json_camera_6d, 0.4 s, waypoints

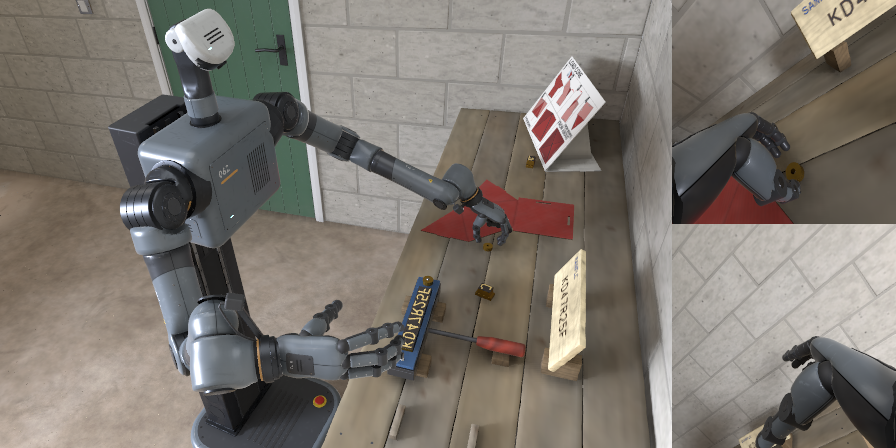R 42 144 794, 69 -34 63, 72 25 -65, 96, tips 17 -13 122, 29 106 123, 6 107 125, -18 107 121. L 455 44 1581, 8 81 59, -98 -4 18, 43, tips 16 -17 124, 26 -77 125, 6 -77 125, -13 -40 67. Base. Camera 1056, -8 -80 -60
{"right": {"position": [0.042, 0.144, 0.794], "rotation": [-0.063, -0.907, -0.417, 0.717, 0.249, -0.651], "gripper": 0.096, "thumb": [0.017, -0.013, 0.122], "index": [0.029, 0.106, 0.123], "middle": [0.006, 0.107, 0.125], "ring": [-0.018, 0.107, 0.121]}, "left": {"position": [0.455, 0.044, 1.581], "rotation": [-0.167, 0.590, -0.790, -0.983, -0.037, 0.180], "gripper": 0.043, "thumb": [0.016, -0.017, 0.124], "index": [0.026, -0.077, 0.125], "middle": [0.006, -0.077, 0.125], "ring": [-0.013, -0.040, 0.067]}, "base": [0.000, 0.000, 0.000]}

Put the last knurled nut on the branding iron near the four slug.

{"right": {"position": [0.042, 0.144, 0.794], "rotation": [-0.064, -0.907, -0.416, 0.717, 0.248, -0.651], "gripper": 0.096, "thumb": [0.017, -0.013, 0.122], "index": [0.029, 0.106, 0.124], "middle": [0.006, 0.107, 0.125], "ring": [-0.018, 0.107, 0.121]}, "left": {"position": [0.458, 0.061, 1.595], "rotation": [-0.167, 0.589, -0.791, -0.983, -0.035, 0.182], "gripper": 0.037, "thumb": [0.017, -0.020, 0.123], "index": [0.026, -0.075, 0.124], "middle": [0.006, -0.074, 0.125], "ring": [-0.013, -0.040, 0.067]}, "base": [0.000, 0.000, 0.000]}
